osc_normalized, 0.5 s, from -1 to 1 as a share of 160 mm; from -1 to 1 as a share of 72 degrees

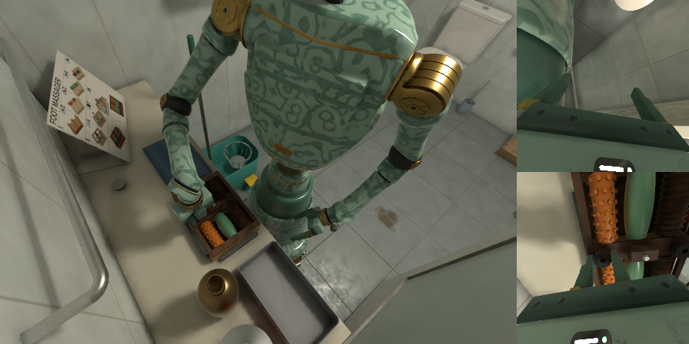R 414 -145 836, 0 -1 -100, -97 24 0, 29. L 175 135 635, 46 -62 -64, 89 29 36, 110. Base. Camera 618 162 1606, -50 -25 -83, -53 85 6

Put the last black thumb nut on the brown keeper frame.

[0.006, -0.001, -0.001, 0.000, -0.004, -0.763, 0.73, 0.000, 0.000, 0.000, 0.000, 0.000, 0.000, -1.00, 0.000, 0.000, 0.000]
